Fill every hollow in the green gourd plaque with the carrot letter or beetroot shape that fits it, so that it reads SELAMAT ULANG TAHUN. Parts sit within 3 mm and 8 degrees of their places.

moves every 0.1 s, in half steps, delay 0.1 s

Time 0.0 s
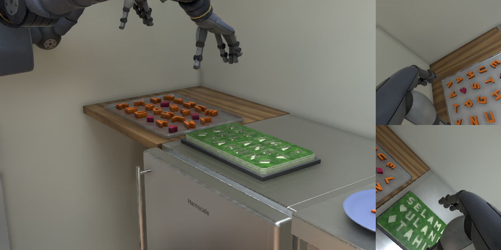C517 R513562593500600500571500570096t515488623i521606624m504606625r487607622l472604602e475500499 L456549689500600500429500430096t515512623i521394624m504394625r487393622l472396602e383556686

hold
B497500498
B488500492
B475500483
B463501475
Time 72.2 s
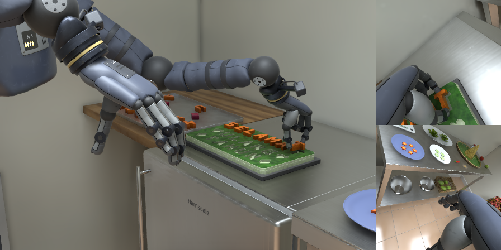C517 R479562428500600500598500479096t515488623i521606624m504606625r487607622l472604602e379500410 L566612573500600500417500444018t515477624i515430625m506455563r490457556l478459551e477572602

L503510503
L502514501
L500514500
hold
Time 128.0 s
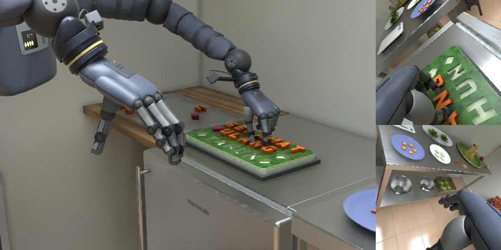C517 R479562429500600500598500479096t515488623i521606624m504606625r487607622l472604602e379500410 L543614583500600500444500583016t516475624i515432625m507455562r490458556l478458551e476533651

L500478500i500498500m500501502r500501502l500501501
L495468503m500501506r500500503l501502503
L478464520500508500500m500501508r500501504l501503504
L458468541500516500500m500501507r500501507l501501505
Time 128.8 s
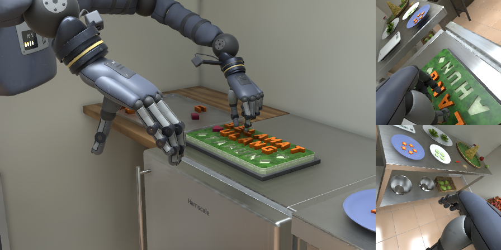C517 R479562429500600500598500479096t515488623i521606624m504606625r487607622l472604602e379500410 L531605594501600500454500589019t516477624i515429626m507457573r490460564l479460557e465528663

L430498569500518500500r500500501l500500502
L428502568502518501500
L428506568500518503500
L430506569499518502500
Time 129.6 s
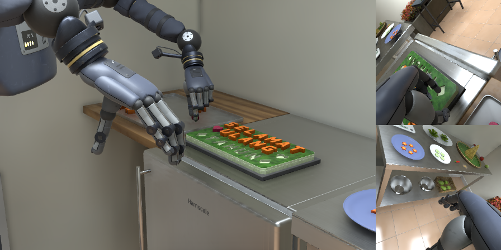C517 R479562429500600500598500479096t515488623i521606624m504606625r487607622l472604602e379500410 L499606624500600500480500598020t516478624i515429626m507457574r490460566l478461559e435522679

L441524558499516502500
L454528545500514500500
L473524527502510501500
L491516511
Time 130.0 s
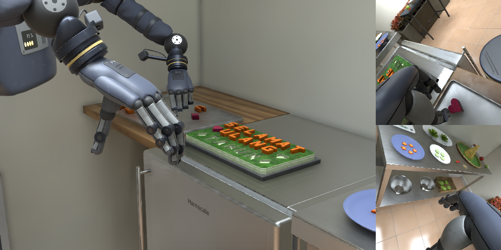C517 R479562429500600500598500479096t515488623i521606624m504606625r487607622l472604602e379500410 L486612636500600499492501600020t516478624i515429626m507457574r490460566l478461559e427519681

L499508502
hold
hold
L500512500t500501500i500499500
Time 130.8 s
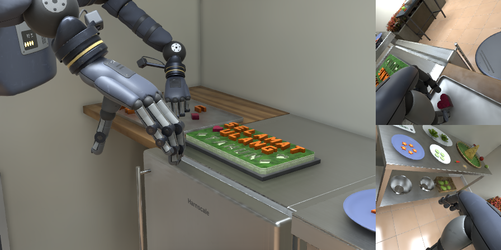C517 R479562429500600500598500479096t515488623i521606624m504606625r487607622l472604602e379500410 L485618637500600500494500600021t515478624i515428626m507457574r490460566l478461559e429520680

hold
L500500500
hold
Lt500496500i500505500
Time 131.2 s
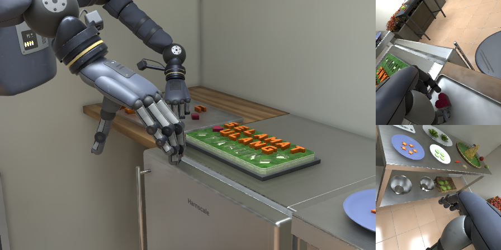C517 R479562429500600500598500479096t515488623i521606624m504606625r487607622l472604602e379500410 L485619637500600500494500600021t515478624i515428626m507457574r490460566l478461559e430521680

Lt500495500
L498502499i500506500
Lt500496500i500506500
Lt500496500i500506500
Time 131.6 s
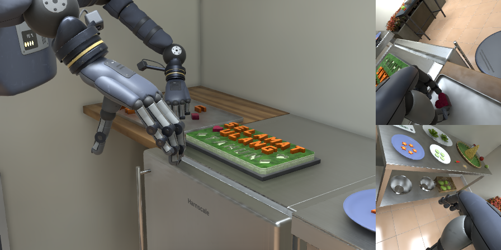C517 R479562429500600500598500479096t515488623i521606624m504606625r487607622l472604602e379500410 L485619637500600500494500600014t515474624i515433626m507457574r490460566l478461559e430521680

Lt500497499i500504499
L500498500t500493498i501507498m500500498r500500497l501500498
L502488501t500491497i501508497m500500497
L503474500500498500500t500489498i501509498r500500497l501499497
L509462489500484500500t501490498m500500497r500500497
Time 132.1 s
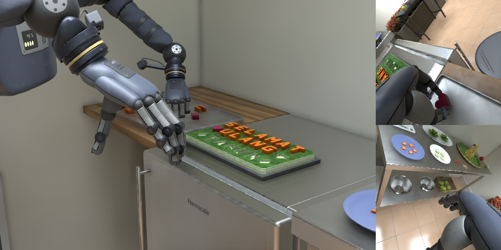C517 R479562429500600500598500479096t515488623i521606624m504606625r487607622l472604602e379500410 L485617637500600500494500600012t515473624i515435625m507456572r490460564l479460558e429520680

Re500498500 L522456477500470500500i501509498m500500497r500500497l500500498e472494505
L542458457500462500500m500500497r500500497l500500498
L560462438500462500500
L569470427500462500500m500500497r500500497l500499498
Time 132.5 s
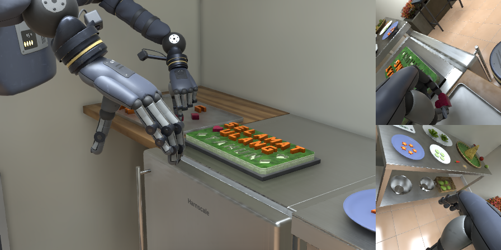C517 R479562429500600500598500479096t515488623i521606624m504606625r487607622l472604602e379500410 L491609631500600500472500596012t515473624i515434626m507456568r490460561l479460555e426519681

L574474424500462500500
L573480422498460499500
L571482424498460499500m500500497r500499498l500499498
L571486424500462500500
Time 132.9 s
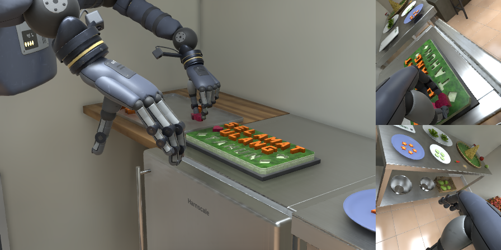C517 R479562429500600500598500479096t515488623i521606624m504606625r487607622l472604602e379500410 L507604614500600500446500584012t515473624i515435626m507456566r490460558l478459553e436522678

L574490424500462500500
L574492424500460500500m500499499r499499499l500500499
L574494424500460500500
L573498425501460498500e581518443
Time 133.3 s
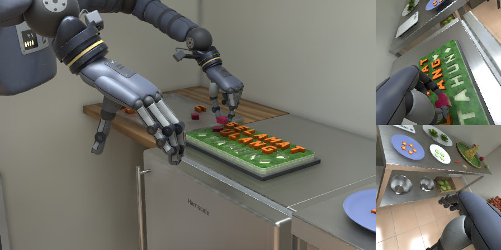C517 R479562429500600500598500479096t515488623i521606624m504606625r487607622l472604602e379500410 L524601598499600500425500566012t515473624i515435626m507456563r490459556l478458551e453527671

L571500424500460497500r500498499
L573502425500460497500
L573508425500462500500
L573512425500462500500
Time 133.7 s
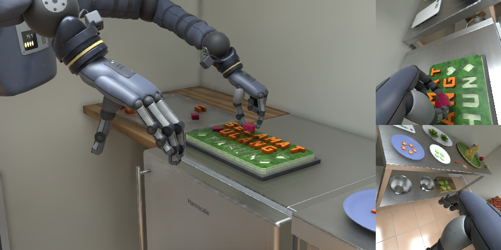C517 R479562429500600500598500479096t515488623i521606624m504606625r487607622l472604602e379500410 L540602582500600500409500542012t515473624i515435626m507455563r490457556l478458551e470532658

L569520427500462500500e562526404
L558530439500462500500e550524409
L544534453501466498500
L523530475503480500500
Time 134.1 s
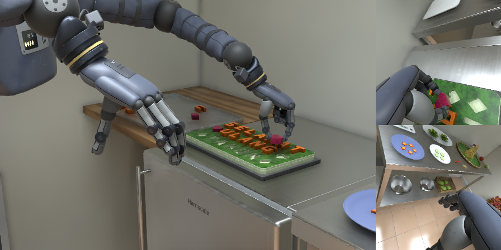C517 R479563428500600500598500479096t515488623i521606624m504606625r487607622l472604602e379500410 L554606567500600499401500516012t515473624i515435626m507455563r490457556l478458551e484537638

L508520494
L502510504
hold
hold
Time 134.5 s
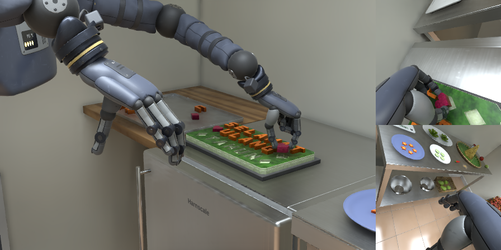C517 R479562429500600500598500479096t515488623i521606624m504606625r487607622l472604602e379500410 L556610565500600500401500510012t515473624i515435626m507455563r490457556l478458551e486540632

hold
L498514499
L497524500
L499522502
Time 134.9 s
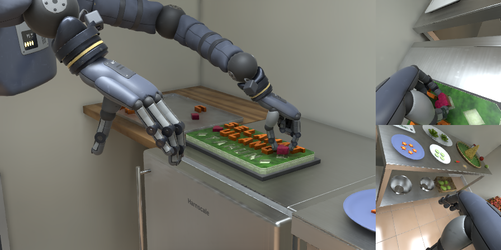C517 R479562428500600500598500479096t515488623i521606624m504606625r487607622l472604602e379500410 L556612565500600500401500510012t515473624i515435626m507455563r490457556l478458551e486541631

L502514501
L500508500
Lt500492498i502510497
hold
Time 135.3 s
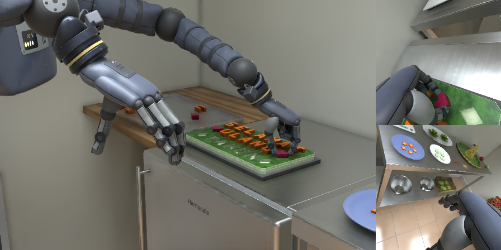C517 R479562429500600500598500479096t515488623i521606624m504606625r487607622l472604602e379500410 L556614565500600500401500510012t515473624i515435626m507455563r490457556l478458551e486543631

hold
L499502502t500493499i501507499
Lt500497500i500502500
L500502500t500501500i500499500
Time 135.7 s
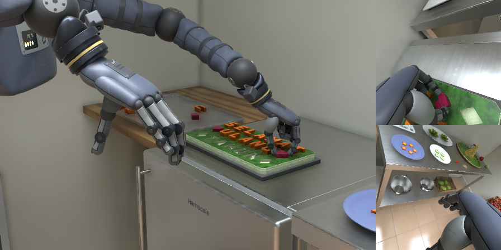C517 R479562429500600500598500479096t515488623i521606624m504606625r487607622l472604602e379500410 L556614565500600500401500510013t515474624i515435626m507455563r490457556l478458551e486543631

L500502500t500502500i500498500
L500498500t500503500i500496500
L500492500t500504500i500495500
L500478500t500502500i500495500m500500501
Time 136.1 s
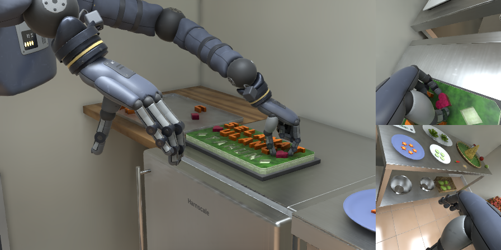C517 R479562429500600500598500479096t515488623i521606624m504606625r487607622l472604602e379500410 L556614565500600500401500510017t515476625i515432626m507455563r490457556l478458551e486543631

L496466505500502500500m500501505r500502504l501502504
L478466526500514500500i500499500m500502507l500501503
L459472549500530500500m499502507r500502507l501502506
L441480571500536500500m499500506r500500504e453468594
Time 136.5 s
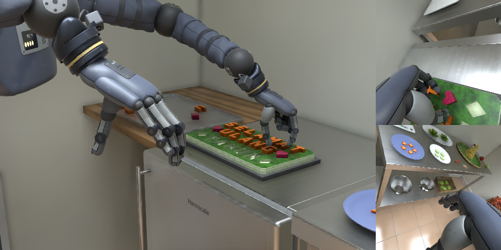C517 R479563428500600500598500479096t515488623i521606624m504606625r487607622l472604602e379500410 L553608569500600501402500518020t515478625i515428626m507457568r490459559l478460554e484540635

L432486579500538500500m499499504r500500502l500500503e442466598
L429492582499538502500m500500502r500500502l500500502e433470593
L429494582499538502500m500500502r500500502l500500502e425472586
L429496582499538502500e422470578
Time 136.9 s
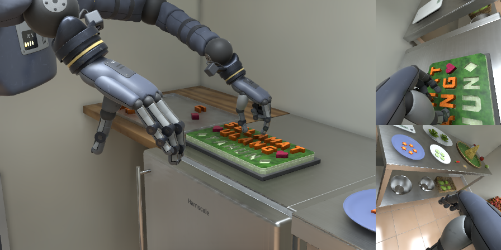C517 R479562429500600500598500479096t515488623i521606624m504606625r487607622l472604602e379500410 L538605585500600500410500544020t515478625i515428626m506457573r490459563l478460558e472534655

L428500580499538502500m500499501r500500502e422470568
L429500582500538500500e422470560
L429500582500536500500r500501501
L429500582499536502500r500501501
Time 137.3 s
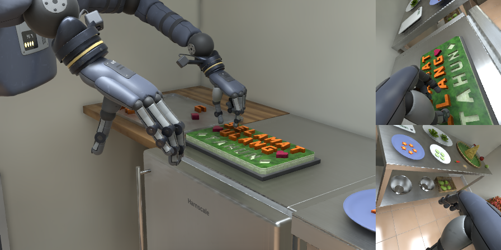C517 R479562429500600500598500479096t515488623i521606624m504606625r487607622l472604602e379500410 L523605602501600500426501568020t515478625i515428626m506457574r490459565l478461559e455527670

L428502583500538503500
L428504583502538501500
L429504582500538500500
L429506582499538502500
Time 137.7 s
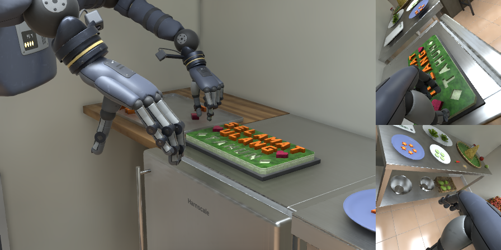C517 R479562429500600500598500479096t515488623i521606624m504606625r487607622l472604602e379500410 L506605620501600500447500585020t515478625i515428626m506456574r490460566l478461559e437523678

L432506581500538503500
L431506580502538501500
L429508582500540500500
L429510582500540500500
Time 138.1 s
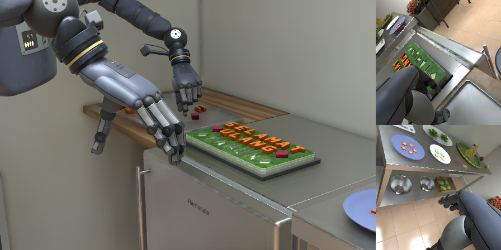C517 R479562429500600500598500479096t515488623i521606624m504606625r487607622l472604602e379500410 L491606637500600500473500596020t515478625i515428626m506456574r490460566l478461559e424519681

L431510583502538501500
L431514580502538501500
L432518579500538500500e475500502
L440520569499536502500
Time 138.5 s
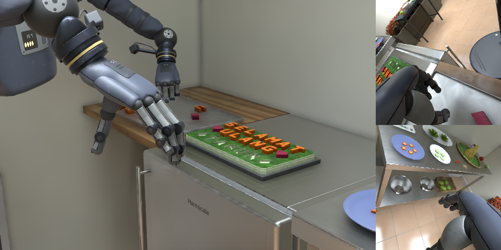C517 R479562429500600500598500479096t515488623i521606624m504606625r487607622l472604602e379500410 L475609654501600500501500600020t515478625i515428626m506456574r490460566l478461559e416516682

L454522555502530501500
L472520534502518501500
L488514514
L497508503
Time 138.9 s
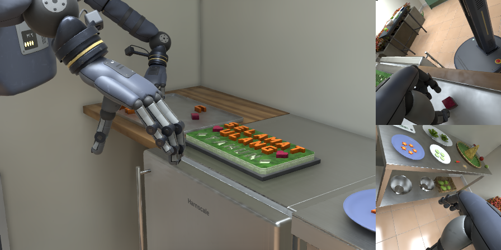C517 R479562429500600500598500479096t515488623i521606624m504606625r487607622l472604602e379500410 L467613665500600499519501598020t515478625i515428626m506456574r490460566l478461559e414517682

hold
hold
hold
L500512500t501496499i500504499
L500524500t501492498i501508498m500500498r500500498l501500498
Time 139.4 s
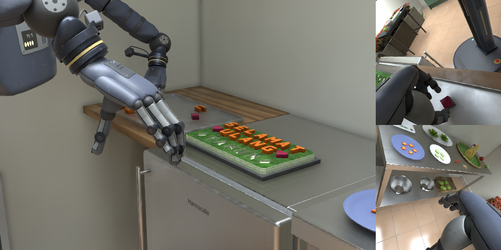C517 R479562429500600500598500479096t515488623i521606624m504606625r487607622l472604602e379500410 L466614665500600500519500598020t515478625i515428626m506456574r490460566l478461559e415517682

L500526500t500497500i500503500m500500501r500499500l501500500
L500520500t500496499i500504499m500500499r500499498l500500499
Lt499504501i499497501m500500501r500500501l500500501
L500502500t500503501l500500501
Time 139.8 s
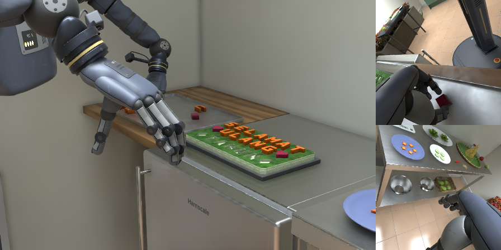C517 R479562429500600500598500479096t515488623i521606624m504606625r487607622l472604602e379500410 L466619665500600500519500598013t515473624i516433625m506457574r490459565l479461558e418518682

hold
hold
Lt500495500i500504500
L500502500t500493500i500505500
Li500505500
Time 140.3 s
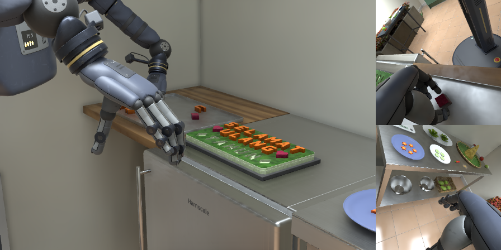C517 R479562429500600500598500479096t515488623i521606624m504606625r487607622l472604602e379500410 L466619665500600500519500598016t515475625i515431625m506457574r490460566l479461559e418518682

Lt500495500i500505500
Lt500499500i500501500
L500498500t500495498i500505498m500500499r500500499l500500499
L500486500t501491497i501509497m500500497r500500497l500500497
L501474498500498500500l501500497
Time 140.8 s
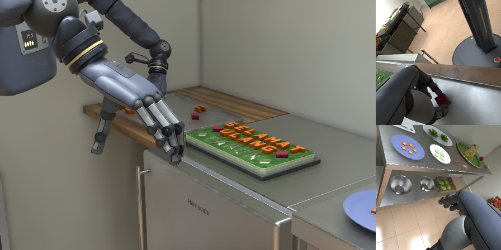C517 R479562429500600500598500479096t515488623i521606624m504606625r487607622l472604602e379500410 L466619665500600500519500598009t515470625i515436626m506456574r490460566l479461559e418518682

L504466495500484500500m500500497r500500497
L509464486500470500500m500500497r500500497l501499498
L520462473500462500500m500500497l500500498
L530460458500460500500m500500497r500500497l500500498
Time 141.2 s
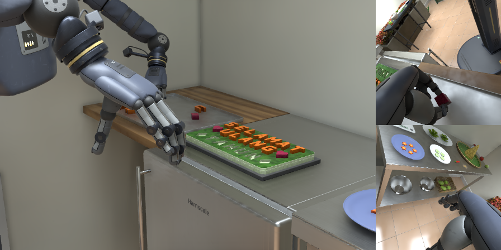C517 R479562429500600500598500479096t515488623i521606624m504606625r487607622l472604602e379500410 L468613663500600500507500600007t515469624i515436625m506456570r490460562l479460556e413516682

L538466448500460500500m500500497r500500497l500500498
L541472445500462500500
L542478444500462500500t500492498m500500497r500499497l500499498
L542482444498460499500
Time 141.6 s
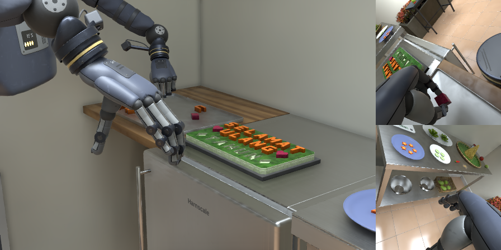C517 R479562428500600500598500479096t515488623i521606624m504606625r487607622l472604602e379500410 L475605653500600500478500598007t515469624i515436625m507456567r491460559l479460553e409514682

L542486444498460499500
L543490442500462500500m500499498r499499499l500499499
L543492442500462500500
L543494442500460500500
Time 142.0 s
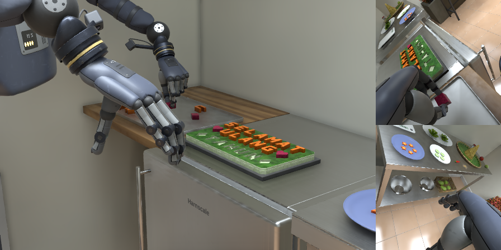C517 R479562429500600500598500479096t515488623i521606624m504606625r487607622l472604602e379500410 L485602641500600500451500587008t515469624i515436625m507456564r490459557l478459552e411512682

L541498445500462500500r500498499
L538500445500464500500
L536502447500466500500
L537504450498466499500
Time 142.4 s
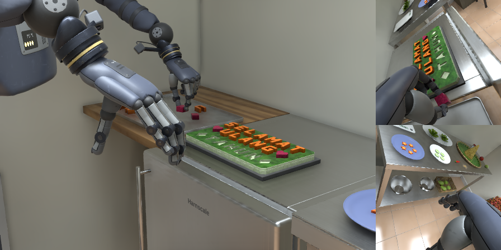C517 R479562429500600500598500479096t515488623i521606624m504606625r487607622l472604602e379500410 L494602629499600501429499570008t515469624i515436625m507455563r490457556l478458551e420512681

L537508450498466499500
L539514450500462500500
L538524451500462500500
L532530462501462498500
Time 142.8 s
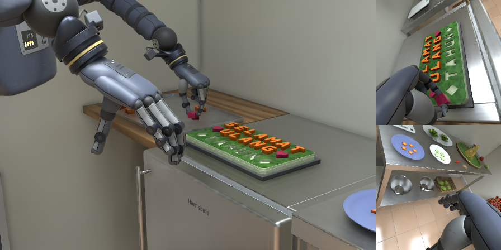C517 R479562429500600500598500479096t515488623i521606624m504606625r487607622l472604602e379500410 L502604618499600500413499550008t515469624i515436625m507455563r490457556l478458551e430519680

L521530475501470498500
L510520488500484497500
L503512497
L499504502500498500500
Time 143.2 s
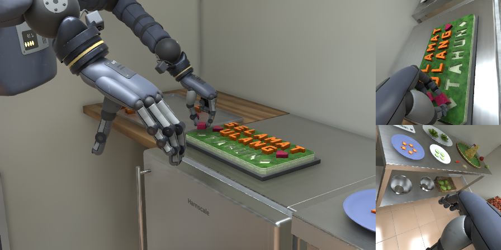C517 R479562428500600500598500479096t515488623i521606624m504606625r487607622l472604602e379500410 L507609612500600500405500531008t515469624i515436625m507455563r490457556l478458551e439526677

hold
hold
hold
L497512500
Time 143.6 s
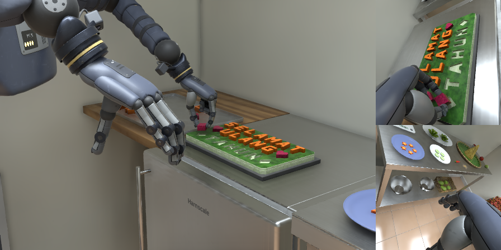C517 R479562429500600500598500479096t515488623i521606624m504606625r487607622l472604602e379500410 L507610612500600500405500530008t515469624i515436625m507455563r490457556l478458551e440526677

L496522502
L497522500
L500516500
hold
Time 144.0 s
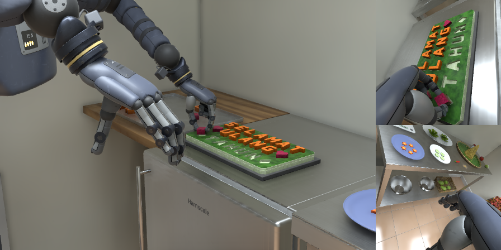C517 R479562429500600500598500479096t515488623i521606624m504606625r487607622l472604602e379500410 L507613612500600500405500530008t515469624i515436625m507455563r490457556l478458551e440527677

hold
hold
L500502500t501496499i501504499
Lt500499500i500501500
Lt500502500i500498500
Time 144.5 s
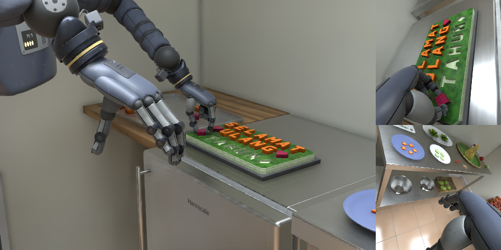C517 R479562429500600500598500479096t515488623i521606624m504606625r487607622l472604602e379500410 L507614612500600500405500530008t515469624i515436625m507455563r490457556l478458551e441528677

Lt500503500i500497500
L499498502t500503500i500497500
L499492502
L500478500t500502500m500501502r500501502l500501501
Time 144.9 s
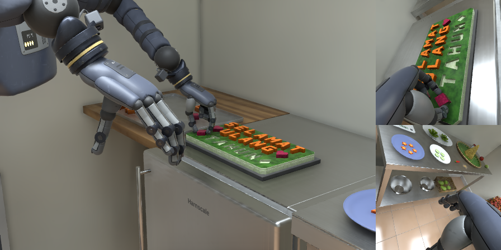C517 R479562429500600500598500479096t515488623i521606624m504606625r487607622l472604602e379500410 L507614612500600500405500530013t515472624i515433625m507455563r490457556l478458551e441528677

L497466503500498500500t500502500m500501506r500502504
L486464530500494500500m500502507r500503505l501502505
L470470561500488500500m500502505r500501506l501501504
L458480585500484500500m500501504
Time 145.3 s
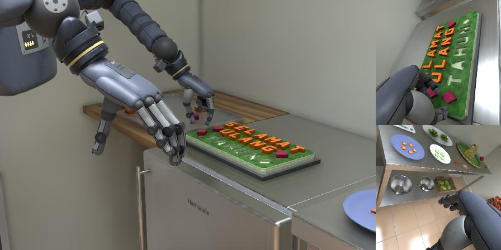C517 R479563428500600500598500479096t515488623i521606624m504606625r487607622l472604602e379500410 L505608616500600500404500527014t515474624i515432625m507457569r490460560l479460554e437524678

L450488597500484500500r500500504l500500502e416448516
L448492600500486500500m500500502r500500502
L449494598500484500500m500499502r500500502l500500502
L451498600500484500500l500500502
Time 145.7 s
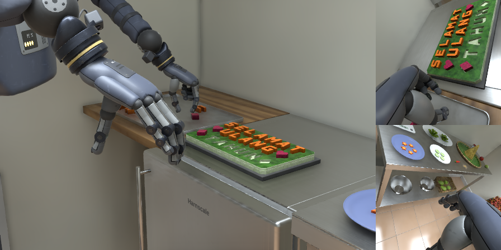C517 R479562429500600500598500479096t515488623i521606624m504606625r487607622l472604602e379500410 L494605637500600500401500516014t515474624i515432625m507458572r490460565l478460557e419513681

L451500600500484500500
L449502601500486500500m499499502
L449502601500486500500l501500501
L449502601499484502500
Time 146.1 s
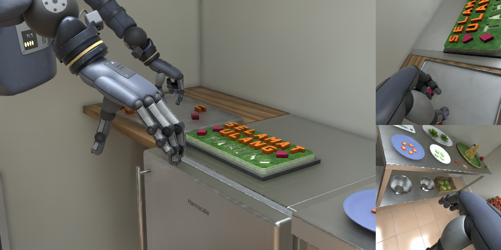C517 R479562428500600500598500479096t515488623i521606624m504606625r487607622l472604602e379500410 L482605658501600500400501504014t515474624i515432625m506457574r490459566l478460559e405503680

L451504600500484503500
L451506600502484501500
L451508600500484500500
L451508600500484500500
